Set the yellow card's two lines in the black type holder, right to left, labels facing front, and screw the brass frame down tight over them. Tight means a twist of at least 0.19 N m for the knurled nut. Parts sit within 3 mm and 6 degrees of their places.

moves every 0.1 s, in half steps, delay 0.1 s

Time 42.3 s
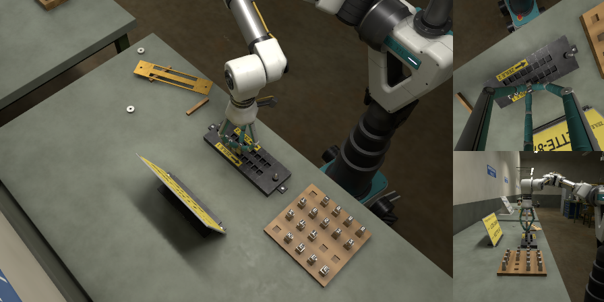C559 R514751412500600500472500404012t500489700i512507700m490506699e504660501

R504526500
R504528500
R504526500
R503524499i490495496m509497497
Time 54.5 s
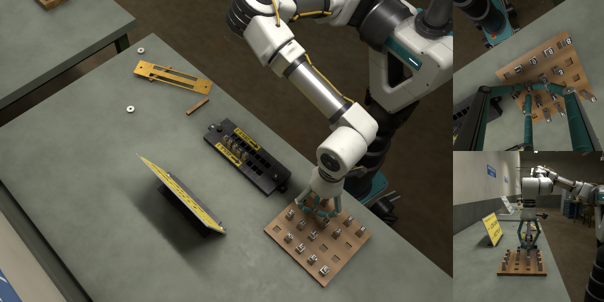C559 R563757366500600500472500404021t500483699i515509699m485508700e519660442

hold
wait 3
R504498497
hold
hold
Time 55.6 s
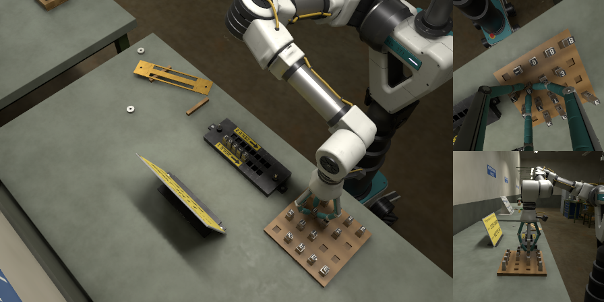C559 R563758365500600500472500404021t500483699i515509699m485508700e519660442

Rt500502500i498499500m503499500
Rt500504500i496498500m505498500
Rt500504500m505497500
Rt500504500i496498500m505497500
Rt500499500i496498500m500500499
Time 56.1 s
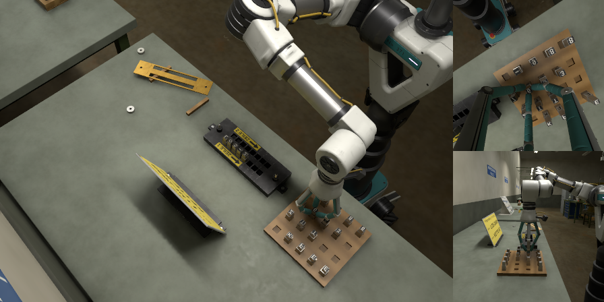C559 R563758365500600500472500404014t500486699i512507700m489506700e519660442

Rt500503499i495497498m505497498
Rt500507497i492495496m510494495
Rt500506498i496498498m507496498
R503494499
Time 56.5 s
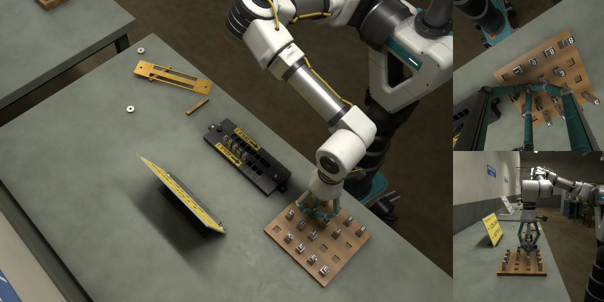C559 R563758365500600500472500404011t500487699i510506699m490506699e519660442

R503476499t500504499i496497499m505495498
R502454501
R497422505
R488402514e500454536
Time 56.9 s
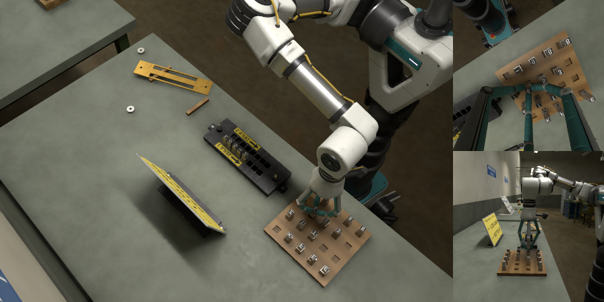C559 R563754365500600500472500404012t500486699i510506699m490506699e519659442

R462410537t500505499i495497498m506495498e484458564
R435438564t500506498m507494497e466472590
R412470588t500507498i494496497m508494497e452492610
R401486596e450502618
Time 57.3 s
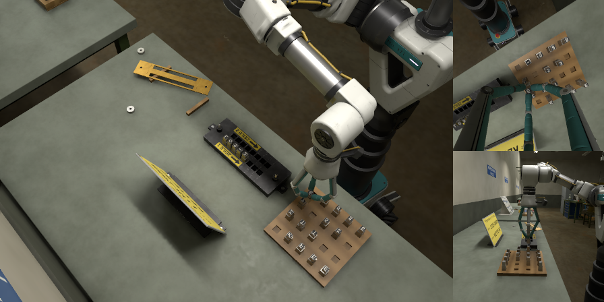C559 R554741374500600500472500404011t500487699i510506699m490506699e515652456

R398494599
R398498597m507493497
R401500596
R402500594e473522623
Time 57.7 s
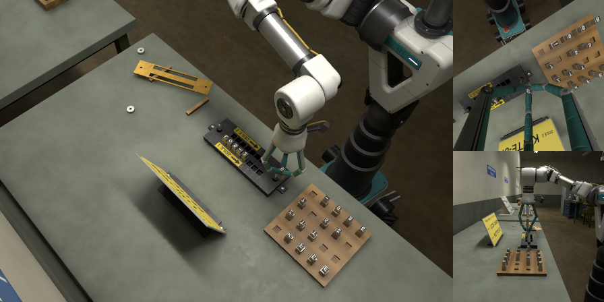C559 R538740388501600500472500404011t500487699i510506699m490506699e509653471

R410506587e482520609
R423514575
R447530554
R469542531
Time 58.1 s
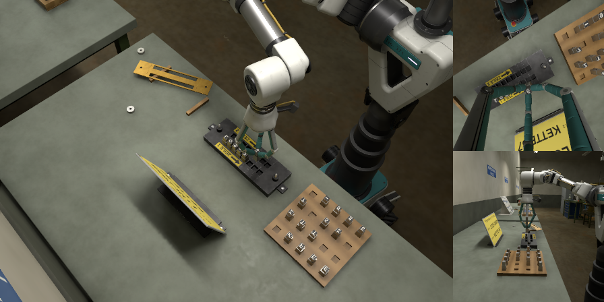C559 R523742402501600500472500404011t500487699i510506699m490506699e505656490

R488546512
R498540504
R503526499
hold
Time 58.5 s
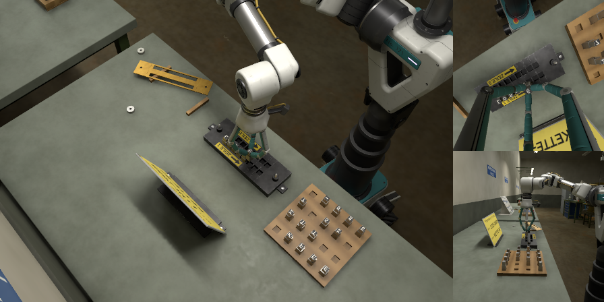C559 R520750405500600500472500404011t500487699i510506699m490506699e503662493

hold
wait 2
Ri496496498
R503504499
R504514497
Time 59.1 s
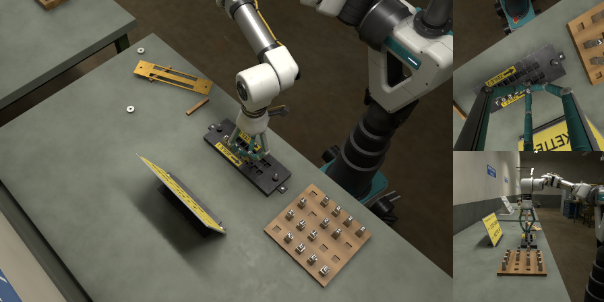C559 R520751405500600500472500404011t500487699i510506699m490506699e503662493

R504524497
R504528497
R504522497
R504512497
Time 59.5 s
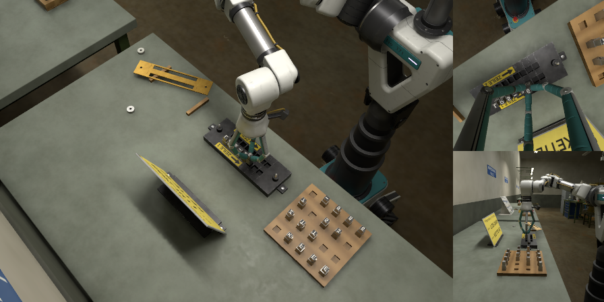C559 R520754405500600500472500404011t500487699i510505699m490506699e503664493

hold
hold
hold
R504506500
R504512500
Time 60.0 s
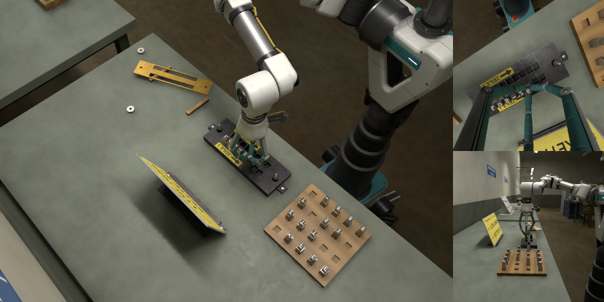C559 R520756404500600500472500404011t500487699i510505699m490506699e502665492

R502514501
hold
hold
Ri496497499m506492497
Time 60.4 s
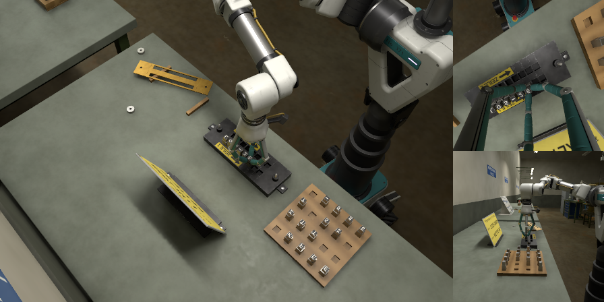C559 R520758404500600500472500404011t500487699i510505699m490506699e502666492

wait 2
Rt500504499i498498499m503496499
Rt500499500i500500499m500500501
Ri501500500m499500500
Rt500499500i501501500m499501500
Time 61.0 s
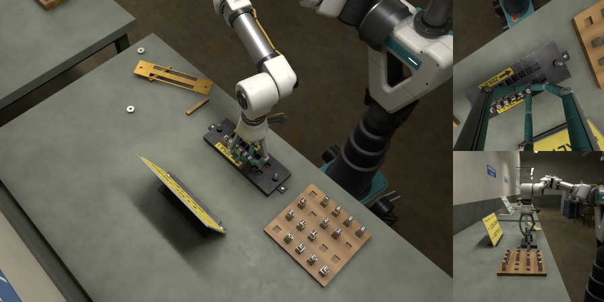C559 R520758405500600500472500404014t500485699i511506699m490506700e502666492

Rt500498500i502501500m498501499
Rt500498500i502501500m498501500
hold
Rt500501500m499500500
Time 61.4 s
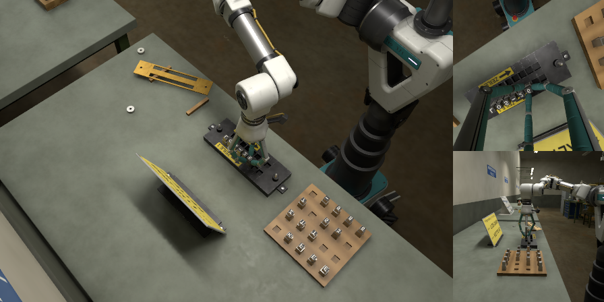C559 R520758405500600500472500404018t500483699i513507699m488507700e502666492

R504486500t500501500m498501500e503492504
R505466498t500499500i501501500m498501500e505480507
R519450485t500499500m498501500e509470491
R542444460e511466465
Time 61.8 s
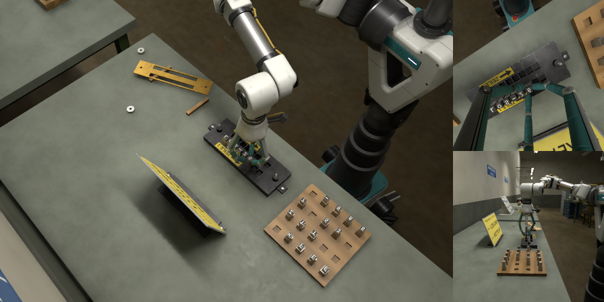C559 R521757405500600500472500404019t500483699i514507699m486508700e502665492

R570456434i501501501e514468427
R592474414e517476399
R603488404e522482384
R608494399e526490379
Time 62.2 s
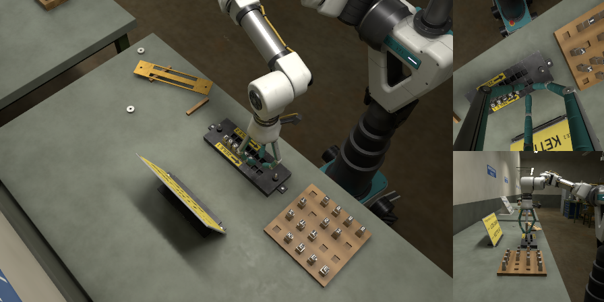C559 R531749394500600500472500404022t500483699i515509700m485509700e506658477

R610498400e533492378
R610498400e541492380
R609500402
R607498401
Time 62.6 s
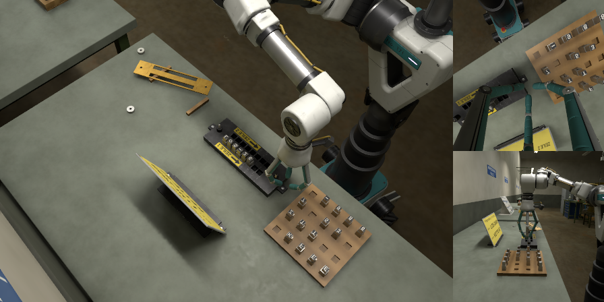C559 R547749380500600501472501404022t500483699i515509700m485509700e510657461

R602502406
R594508415
R576520433e544514424
R551534456
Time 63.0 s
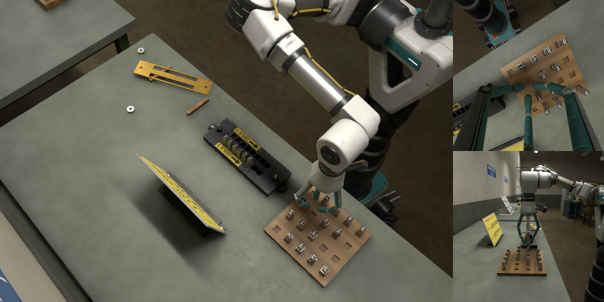C559 R565750363500600501472501404022t500483699i515509700m485509700e522658438

R528542476
R513544491
R504534496
R503520499
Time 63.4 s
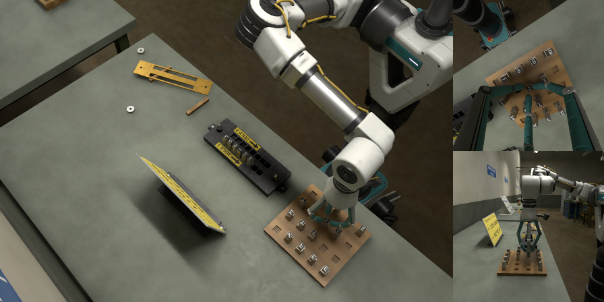C559 R570756358500600501472501404022t500483699i515509700m485509700e524661434

hold
hold
hold
Rt500503500i497498500m503498500
Rt500505500i495497500m505497500
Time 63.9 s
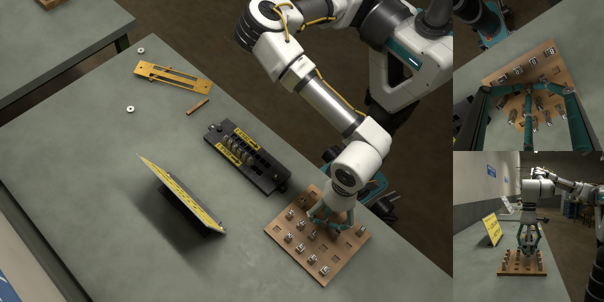C559 R570758358500600500472500404022t500483699i515509700m485509700e523662434

Rt500505500i495497500
Rt500505500i495497500m505497500
Rt500502499i496498498m504498498
Rt500506497i491495496m509495496
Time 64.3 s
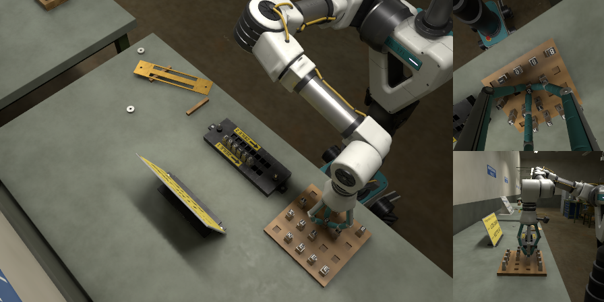C559 R570758358500600500472500404013t500487700i512506701m489507700e523662434

R503496499i490495495
R503480499i491495497
R503456499m509494496
R501426503i492496497
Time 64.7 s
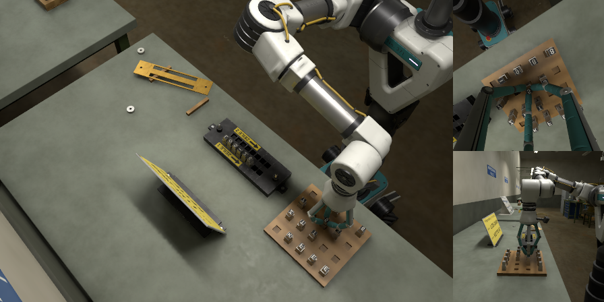C559 R570758358500600500472500404012t500488699i510506699m489506700e524662434

R494408508e499456529
R469412531e484456550
R443434557e465466576
R421462579e448484597
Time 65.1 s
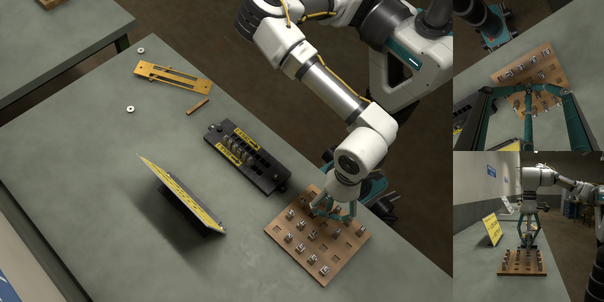C559 R567744361500600500472500404012t500488699i511506699m489506699e522654441

R409482589e442496608
R406494592e443506610
R406498592e449508613
R407498593e456510612
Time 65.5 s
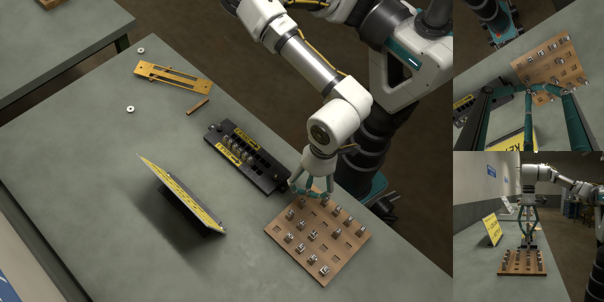C559 R554740373500600500472500404012t500488699i511506699m489506699e514653455

R407498593e461514615
R408498591e467514616
R410500587
R419508578
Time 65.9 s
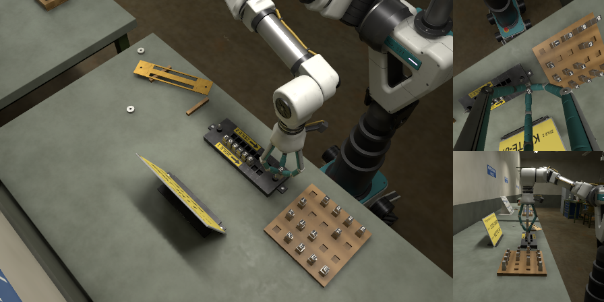C559 R538741388501600500472500404012t500488699i511506699m489506699e507655474

R431518566
R455532545
R477542524
R494542508
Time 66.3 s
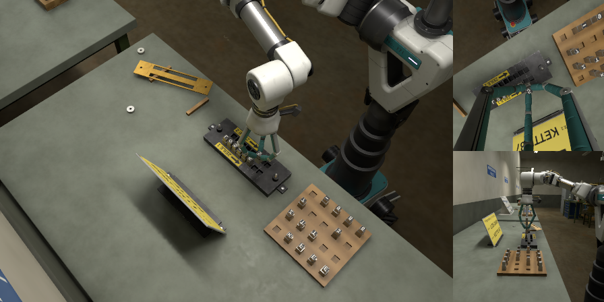C559 R525744401501600500472500404012t500487699i511506699m489506699e504660489

R499538502
R502524501
hold
hold
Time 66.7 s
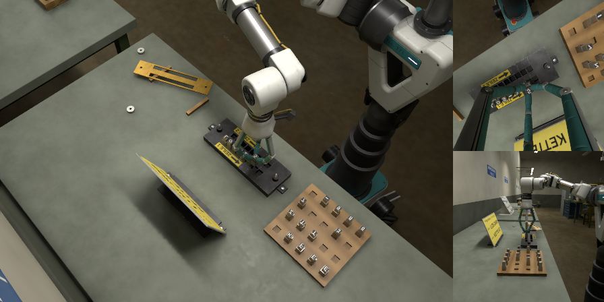C559 R524750401500600500472500404012t500487699i511506699m489506699e503663489

hold
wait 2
R506508496
R507520495e497508496
R507528495i492495497m508494497e497508496
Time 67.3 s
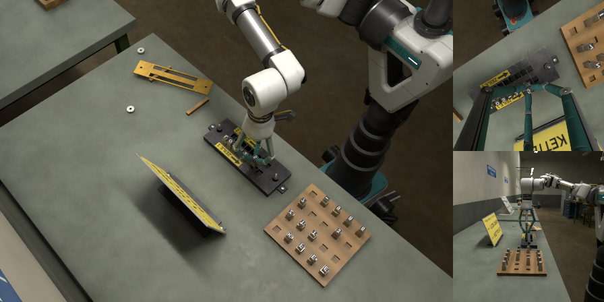C559 R524752401500600500472500404012t500488699i511506699m489506699e503664488

R504528496
R503518499
hold
hold
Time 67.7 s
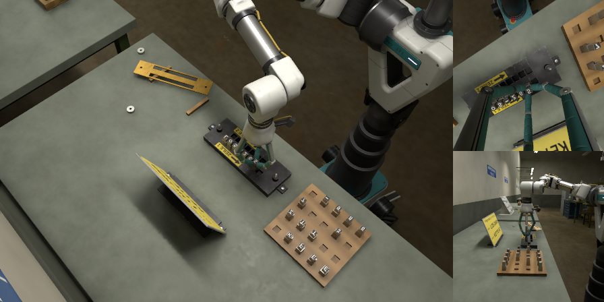C559 R524756401500600500472500404012t500487699i511505699m489506699e502664487

hold
R503506499
R503514499
R503514499
hold
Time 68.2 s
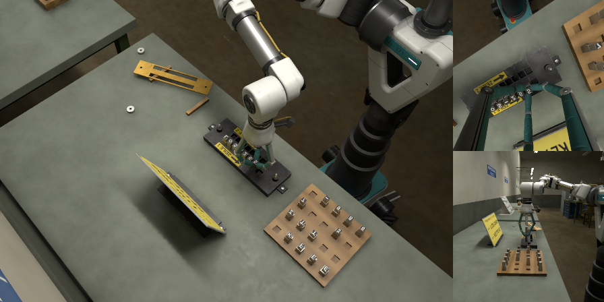C559 R524757401500600500472500404012t500487699i511505699m489506699e502666487

hold
hold
hold
Rt500505499i494497498m506496498
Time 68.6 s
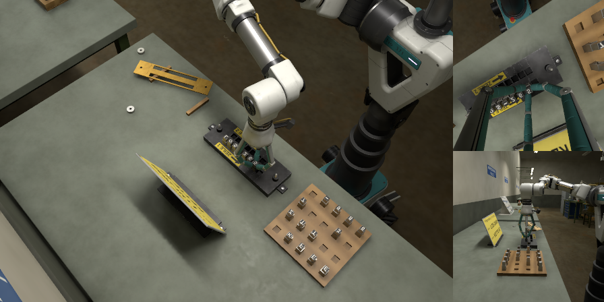C559 R524758401500600500472500404012t500487699i511505699m489506699e502666487

Rt500502499i498499499m502499499
Rt500499500i501500500m499500500
Rt500499500i501501500m499501500
Rt500498500i502501500m499501500
Rt500498500i502501500m498501500
Rt500498500i502501500
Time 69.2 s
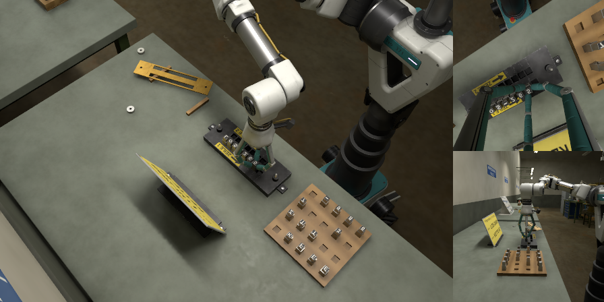C559 R524758401500600500472500404016t500485699i512506699m487507700e502666487

Rt500499500i502502500m498501500
R503496499m499501500
R503478499
R508460497
R529446481
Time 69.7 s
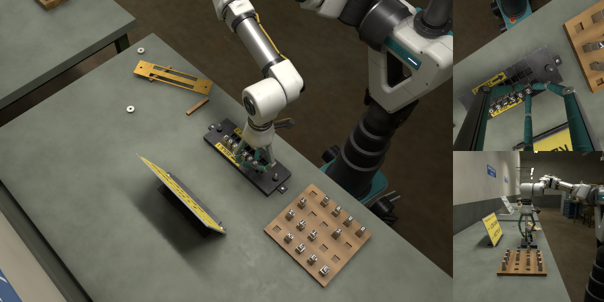C559 R524757401500600500472500404021t500483699i515508700m485508700e502666487

R559448462t500499501
R587464442e516472427
R606480430e521474408
R613492424e526478397
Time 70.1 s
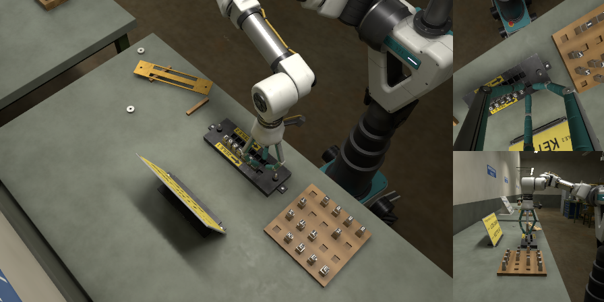C559 R533749395500600500472500404022t500482700i515508700m485508700e505660477

R619496423e531484393
R619498423e536490391
R618498424e542492392
R618500424e547492396
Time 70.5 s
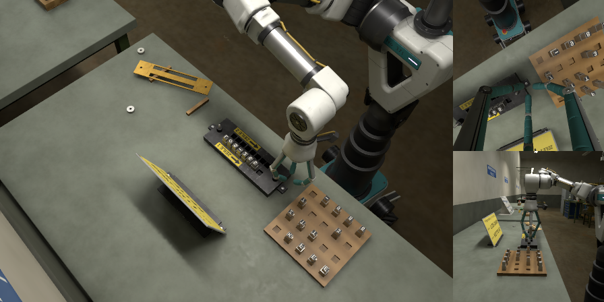C559 R550749383500600501472500404022t500482700i515508700m485508700e509657463

R616498423
R616498423
R614500427
R603506432
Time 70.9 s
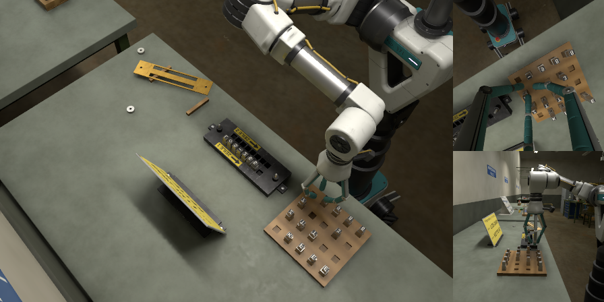C559 R569749371500600501472501404022t500482700i515508700m485508700e519656444

R588516443
R562530459
R538540477e522520464
R519542489
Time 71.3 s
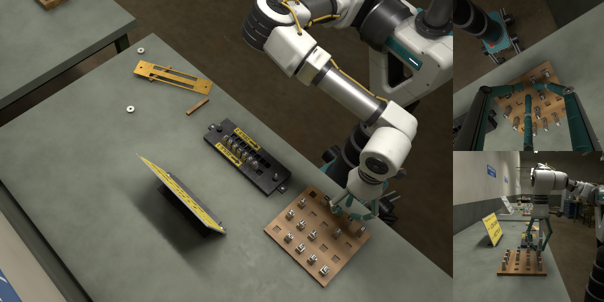C559 R585752361500600501472501404022t500482700i515508700m485508700e529659429

R506538496
R503524499
R502512501
hold
